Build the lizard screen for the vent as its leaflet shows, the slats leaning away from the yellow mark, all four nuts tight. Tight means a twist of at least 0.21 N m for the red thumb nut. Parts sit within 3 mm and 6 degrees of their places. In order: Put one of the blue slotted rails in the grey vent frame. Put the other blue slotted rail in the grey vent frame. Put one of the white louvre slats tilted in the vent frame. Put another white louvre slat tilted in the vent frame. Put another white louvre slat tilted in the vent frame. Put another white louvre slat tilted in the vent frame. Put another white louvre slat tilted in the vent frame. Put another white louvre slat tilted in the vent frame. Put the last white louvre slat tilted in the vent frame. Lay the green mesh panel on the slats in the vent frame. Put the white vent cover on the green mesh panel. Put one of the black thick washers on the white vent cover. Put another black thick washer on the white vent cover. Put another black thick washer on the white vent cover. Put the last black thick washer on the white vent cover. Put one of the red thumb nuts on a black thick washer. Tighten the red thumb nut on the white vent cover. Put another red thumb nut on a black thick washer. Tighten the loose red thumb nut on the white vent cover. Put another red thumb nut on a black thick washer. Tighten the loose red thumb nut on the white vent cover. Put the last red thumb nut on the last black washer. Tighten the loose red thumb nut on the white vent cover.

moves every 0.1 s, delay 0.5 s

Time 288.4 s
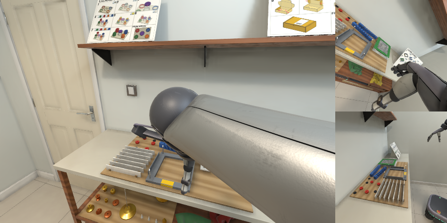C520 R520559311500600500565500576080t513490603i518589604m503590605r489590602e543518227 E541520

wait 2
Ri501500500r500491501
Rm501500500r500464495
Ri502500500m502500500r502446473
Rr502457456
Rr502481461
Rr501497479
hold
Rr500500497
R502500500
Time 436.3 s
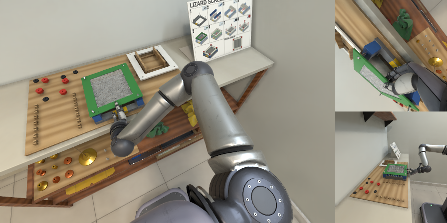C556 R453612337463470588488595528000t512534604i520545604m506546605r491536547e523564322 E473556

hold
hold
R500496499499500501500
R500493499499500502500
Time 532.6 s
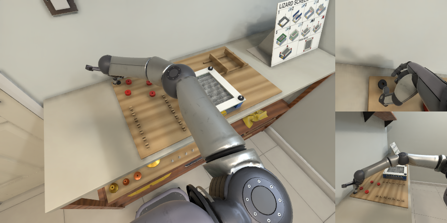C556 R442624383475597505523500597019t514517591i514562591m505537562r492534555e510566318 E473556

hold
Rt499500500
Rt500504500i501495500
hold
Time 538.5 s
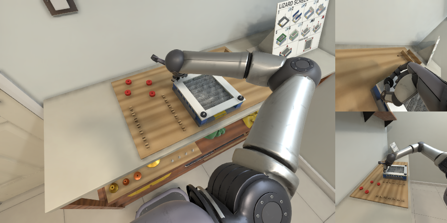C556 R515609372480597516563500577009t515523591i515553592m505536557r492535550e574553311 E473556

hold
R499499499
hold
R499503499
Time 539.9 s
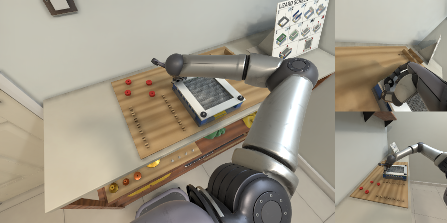C556 R515613372480597516563500577009t515523591i515554592m505536557r492535550e574554311 E473556

Rt499495500i499504500
Rt499495500i499506500m500500502r500500501
Rt499498499m500500503r500499503
Ri500503499m500500504r500499504
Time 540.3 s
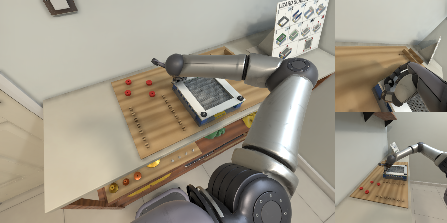C556 R515613372480597516563500577009t515523591i515554592m505536557r492535550e574554311 E473556

Rm500500504
Rr500500502
R500498499
R500497499r500500501
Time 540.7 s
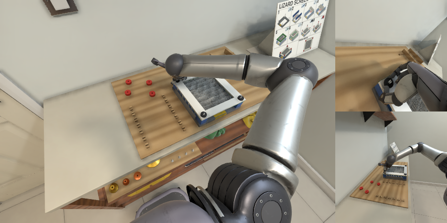C556 R515612372480597516563500577016t514518591i514558592m505536557r492535550e574554311 E473556

hold
hold
hold
hold
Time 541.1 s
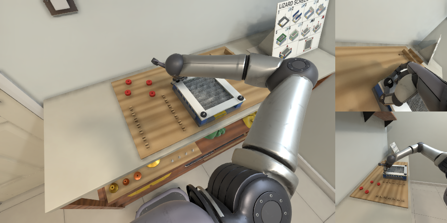C556 R515612372480597516563500577018t514518591i514561591m505536562r492534554e574554311 E473556

R499489499
R499480499
R499472499
R499471499
R500477499
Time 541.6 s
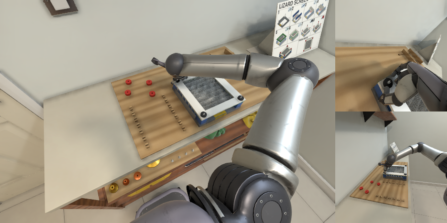C556 R515612372480597516563500577018t514518591i514561591m505536562r492534555e574554311 E473556

hold
hold
hold
hold
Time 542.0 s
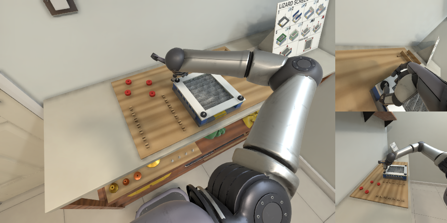C556 R515606372480597516563500577018t513518591i514561591m505536562r492534555e574553310 E473556

hold
Rt501498503i500503505m500500504
Rt501491510i501512511m499504519
Rt500481513i501521512m499524537
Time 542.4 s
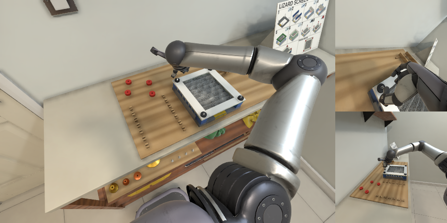C556 R515602372480597516563500577018t513518591i514561591m505536562r492534555e575551310 E473556

Rt501476509i504523507m500544537
Rt499481503i505512502m501547522
Ri505504500m501533506
Rt498496499i503502500
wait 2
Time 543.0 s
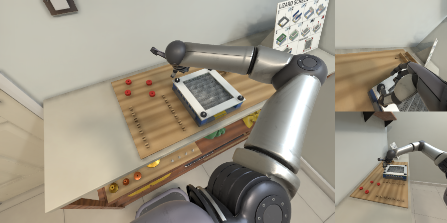C556 R515602372480597516563500577046t514504603i514579604m504547592r492534555e575551310 E473556

R495493500500499500500t500505501i500496501m500497500
R489487501500496499500t500516501i500486501m500489500
R474484504500490497500t500516501i500486501m500488500e484493508
R460486507499484495500t500513500i500489500m500488500
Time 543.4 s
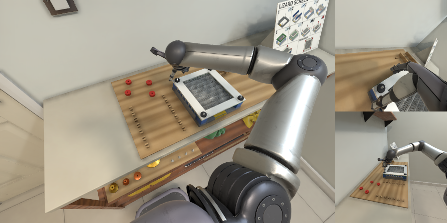C556 R515602372480597516563500577080t513490603i520588605m505588605r492534555e575551310 E473556

R448491509499479494500i500491500m500488500
R442495510499476493500t500505500i500496500m500495500
R440497510498475493500i500496500m500495500
R440498510498475493500t500505500i500500499m500499500
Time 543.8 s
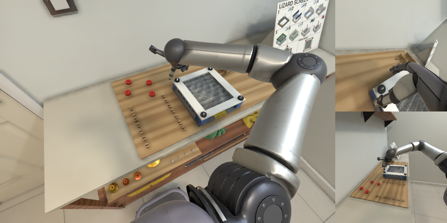C556 R513600372480597515562500579069t513500605i520579606m505582605r492534555e574550310 E473556

R439499510498475493500t500508500i500498500m500497500r500500498e453499512
R439499510499475493500t500501500m500499500r500500501e452502511
R439499510499475493500t500498500m500498500r500500501e450505509
R439499510499475493500e450506506
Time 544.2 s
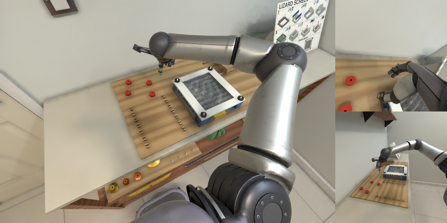C556 R498598375484598510543498590048t513509604i520570606m505571605r492534555e564547314 E473556

R441503509499476494500
R445508508499478494500
R457518506499482495500
R470527504500487497500
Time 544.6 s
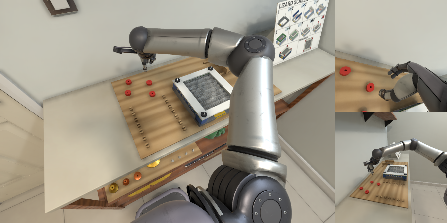C556 R479597378491599504516498599042t513514604i520568605m505569605r492534555e549546318 E473556

R481533502500492498500
R489535501501495499500
R493531500
R495524499500498500500e496515502
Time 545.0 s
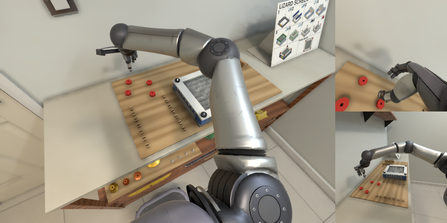C556 R460600382498600500488500599043t513511604i520568606m505568605r492534556e529549320 E473556

R497514499
hold
hold
hold
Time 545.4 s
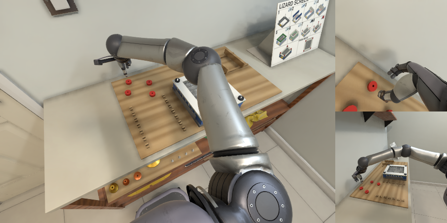C556 R455610383500600500480500598043t513511604i520568606m505568605r492534556e524555320 E473556

hold
R500508498
R501517498
R501524499
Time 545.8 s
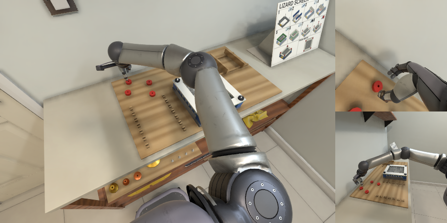C556 R454614383500600500479500598043t513511604i520568606m505568605r492534556e523557321 E473556

R500525499
R500521499
R500516498
hold
hold
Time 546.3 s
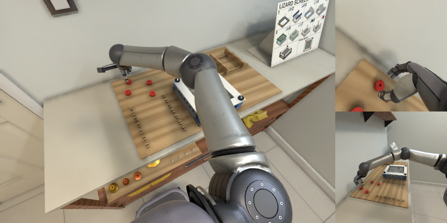C556 R454617383500600499480501598043t513511604i520568606m505568605r492534556e523558321 E473556

hold
hold
hold
hold
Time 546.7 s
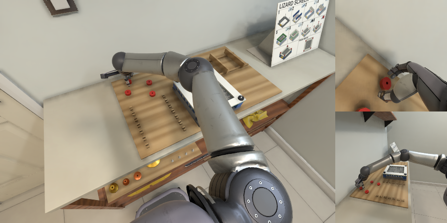C556 R454624383500600500479500598043t513511604i520568606m505568605r492534556e522561321 E473556

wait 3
Rt500505500i500495500m500495500
hold
Ri500495500m500495500
Rt500504500i500494500m500495500
Rt500504500i500494500m500495500
Ri500494500m500495500
Rt500504500i500494500m500495500
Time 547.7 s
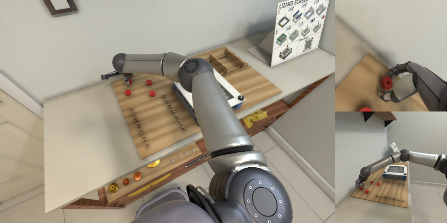C556 R454625383500600500479500598042t513512604i520567606m505567605r492534556e522561321 E473556

Rt500504500i500494500m500495500
Rt500499500i500499500m500497500
Rt500506499i499497499m500498499r500500499
Rt501512497i499495498m500496498r500500497
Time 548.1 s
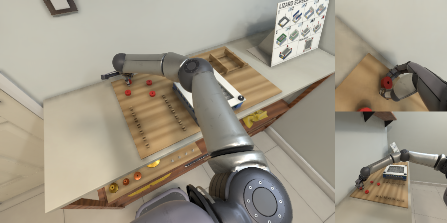C556 R454625383500600500479500598028t513518604i520558606m505559605r492534556e522561321 E473556

Rt501517496i499493498m500495498
R500498499i499493498m500494498
R500496499i499491497m500493497r500500498
R500494499r500500498
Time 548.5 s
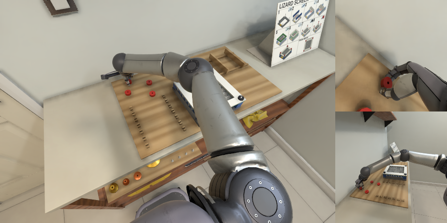C556 R454624383500600500479500598024t513518605i520555606m505556606r492534556e522561321 E473556

R500491498i499492498r500500498
R500485498
R499476498t502515496r500500498
R499467499e504488499
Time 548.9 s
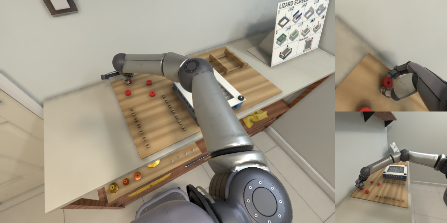C556 R454624383500600500479500598022t512521604i520555606m505556605r492534553e522561321 E473556

R499460499e504485498
R500455499r500501498e505483497
R500453499e503481496
R500456499e501483496
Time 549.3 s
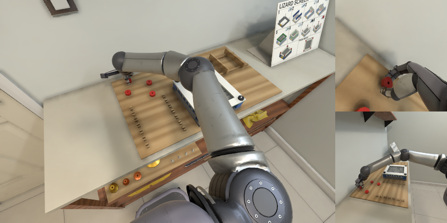C556 R455622383500600500480500598022t512520604i521554605m505555605r492534551e523559321 E473556

R500464498
R500474498r500501499
hold
hold
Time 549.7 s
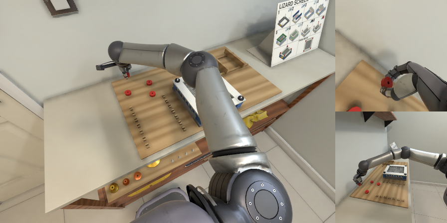C556 R454612383500600500479500598022t513520604i521554606m505555605r492534549e524556321 E473556

hold
hold
hold
B500496500
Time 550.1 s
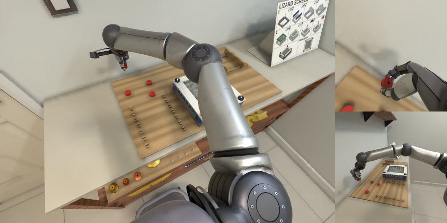C556 R455600383500600500479500598022t513520604i521554606m505555605r492535547e524551320 E473556

B499483500
B499467500
B499455500
B499451500
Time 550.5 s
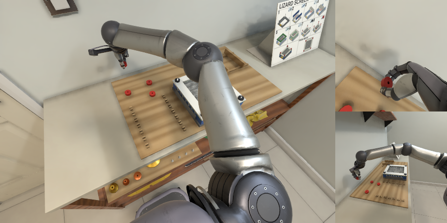C556 R455598383500600500479500598022t513520604i521554606m505555605r492536547e524550319 E473556

B499456500
B499469500
B499486500
hold
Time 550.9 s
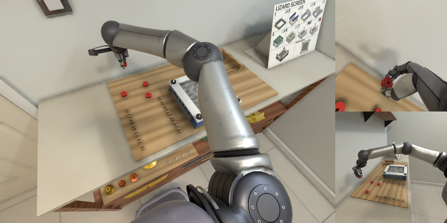C556 R455598383501600500479500598022t513520604i521554606m505555605r492536547e523550319 E473556

hold
hold
hold
hold
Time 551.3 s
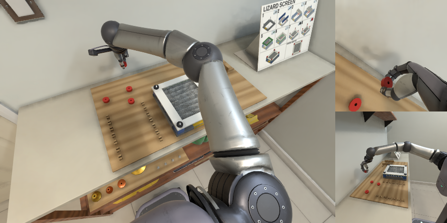C556 R454598382500600499479501598022t513520604i521554606m505555605r492536547e521550318 E473556

hold
hold
R507499498500497500500
R517499498500492500500
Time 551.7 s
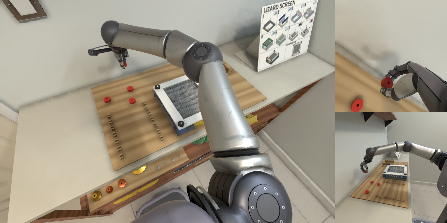C556 R455598383500600500479500598022t513520604i521554606m505555605r492536547e524550320 E473556

R532499499500486500500
R543499498500481500500
R550499498500477500500t503515496
R554499497500476500500e562508498
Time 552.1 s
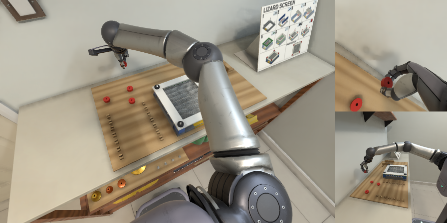C556 R455598383500600500479500598022t513520604i521554606m505555605r492536547e525550320 E473556

R554498497500475500500e561512494
R555498497500475500500
R555499498500475500500
R555499498500475500500
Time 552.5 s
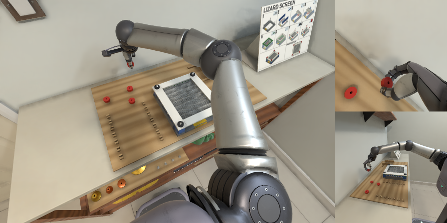C556 R464598383500600500465500594022t513520604i521554606m505555605r492536547e534549320 E473556

R555499498500475500500
R554499498500475500500
R555500498500475500500
R554499498500475500500
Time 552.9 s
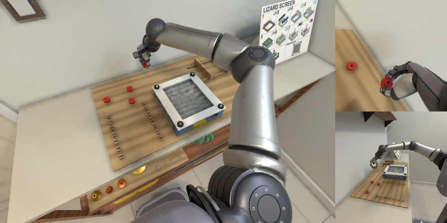C556 R484598382500600500438500579022t514520604i521554606m505555605r492536547e558553318 E473556

R555499498500475500500
R554499498500475500500
R554500498500475500500e511511495
R552501499501476500500t500515496i498491497m500494498
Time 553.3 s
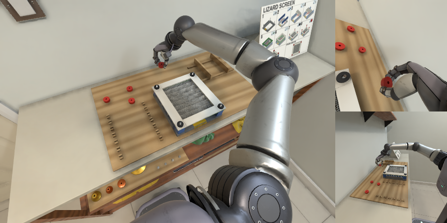C556 R499598382500600500421500562022t514520604i521554606m505555605r492536547e567556315 E473556

R543508498500480500500
R532513498500485500500
R520515498500490500500
R512513499500494500500
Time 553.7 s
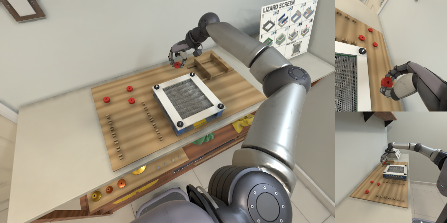C556 R516598382500600500408500539022t514520604i521554606m505555605r492536547e575560311 E473556

R506508499
hold
hold
hold
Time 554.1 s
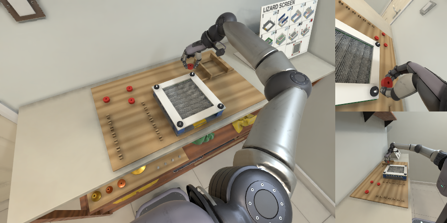C556 R530602381500600500401500517022t513520604i520554605m505555605r492536547e577563310 E473556

R499500499
hold
hold
hold
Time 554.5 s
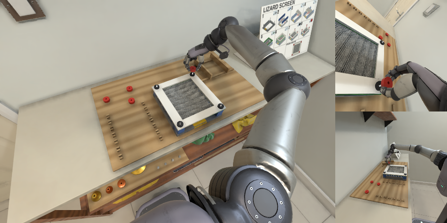C556 R532604382499600500401499515022t513520604i520554605m505555605r492536547e577564310 E473556

hold
hold
R499499499
hold
hold
R500502499
R501505498
R501507498
R501506498
R500504499
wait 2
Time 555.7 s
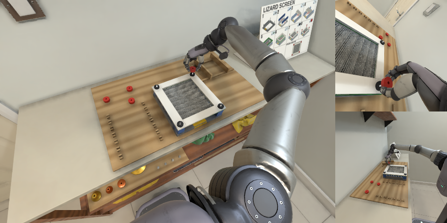C556 R532604382500600500401500515022t513520604i520554605m505555605r492536547e577564310 E473556

hold
hold
R499499499500522499500
R499499499500545499500t503515496i499492498
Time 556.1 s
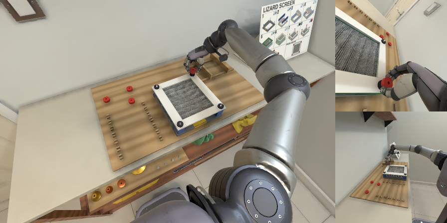C556 R532606381499600500401499515022t513520604i520554605m505555605r492536547e577564310 E473556

R499499499501562500500
R499499499501568501500
R498499500502569501500
R498499500502568501500e506502495
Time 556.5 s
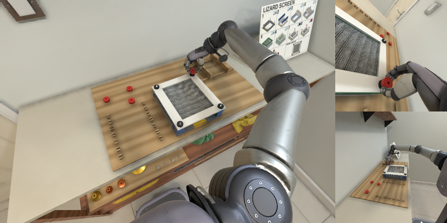C556 R533607381500600500401500515022t513520604i520554605m505555605r492536547e577565310 E473556

R498498500502556501500
R498498500502536501500
hold
hold
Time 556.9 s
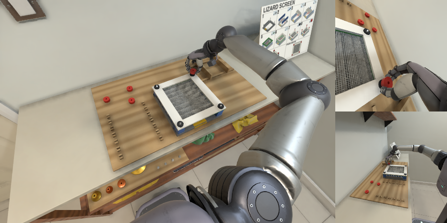C556 R533607382502600499430502571021t513521604i521554606m505556605r492536547e587564302 E473556

hold
hold
Ri498493498
Rt502507499i499497499m500497499
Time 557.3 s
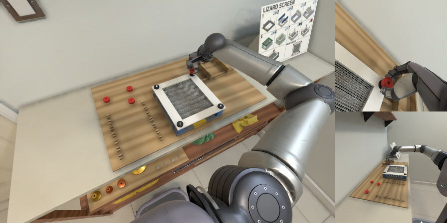C556 R532607382500600500476500597021t512521604i521554606m505556605r492536547e587564302 E473556

Rt500499500i501500500m500501500
Rt500499500i501502500m500502500
Rt500498500i500503500m500503500
Rt500497500i500504500m500504500
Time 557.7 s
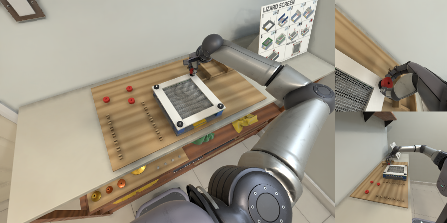C556 R532607382500600500481500598021t512521604i520554606m505556605r492536547e587564302 E473556

Rt501492500i500511500m500508500r500499502
Ri500511500m500509500r500499504
Rt501495500i499508500r500500505
Rm500503500r500499505
Rr500499504
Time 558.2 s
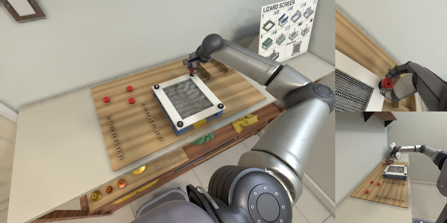C556 R532606382500600500481500598026t512518604i521556606m505558605r492536547e587564302 E473556

R500500499500488500500r500499503
R500500499500469500500
R500500499500451500500r500500501
R501499499500441500500r500500501
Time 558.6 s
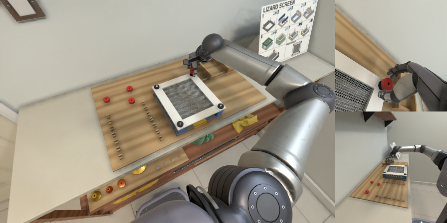C556 R532606382500600500481500598043t513511604i521567606m505567605r492535550e587564302 E473556

R500498499501437501500
R500497500501435501500
R499497500501434501500
R498498500501434502500
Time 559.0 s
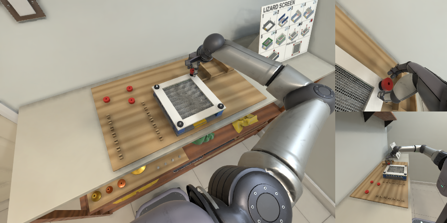C556 R532607382501600499464501593044t513510604i520568606m505568605r492534555e588565301 E473556

R497498499501446502500
R497498499501466502500
hold
R500498498
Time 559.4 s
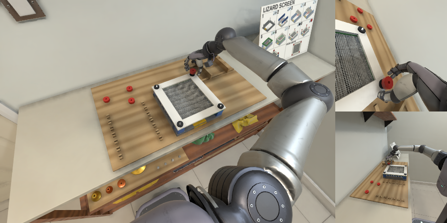C556 R533607381501600499419502558044t513510604i520568606m505568605r492534555e585564304 E473556

R500498498500498500500
hold
R499499499
hold
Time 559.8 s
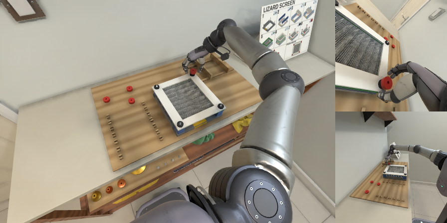C556 R533607381500600500400500499044t513510604i520568606m505568605r492534556e573564313 E473556

R497499499
R494499499e499504500
R490499494
R486500487
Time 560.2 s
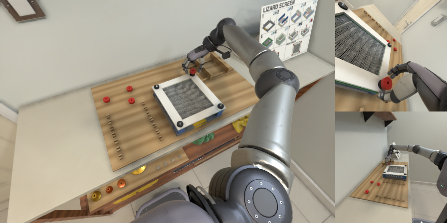C556 R533607381500600500400500496044t513510604i520568606m505568605r492534556e572564314 E473556

R483500485
R480499486t500501500
R477499493t501504500
R476499501t500507500
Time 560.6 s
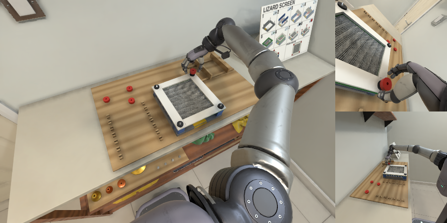C556 R531606381500600500400500496044t513510604i520568606m505568605r492534556e572564314 E473556

R480499510t499509500
R487499518t497510500
R497500521t494507500
R507501521t493502500
